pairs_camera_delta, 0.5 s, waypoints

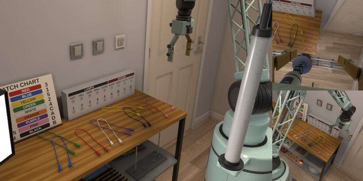R 270 -201 1637, -4 90 43, 70 -28 66, 176. Camera 849, 4 -90 -43

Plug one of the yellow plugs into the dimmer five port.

position x=-4 y=+108 z=+51 rotation rx=+0.1 ry=+0.0 rz=+0.0
